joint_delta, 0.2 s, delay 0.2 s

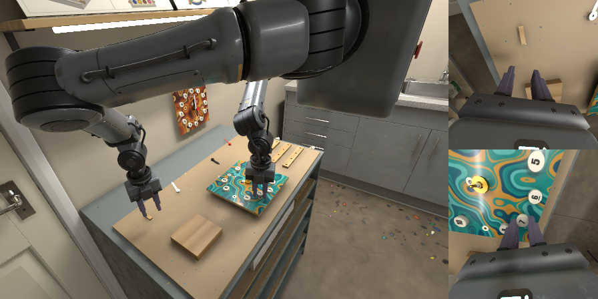R joints 66 -6 -118 101 -69 -28 85, 208 50 73, 0 0 -100, -92 -38 0, 23. L joints 83 50 -121 92 -54 -6 -69, 451 338 103, 0 0 -100, -36 -93 0, 36. Torso joints 769. Base. Camera -86 584 633, 55 -66 -52, -79 -61 -7

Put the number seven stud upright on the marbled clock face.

R500495486491517502437477 B500500500
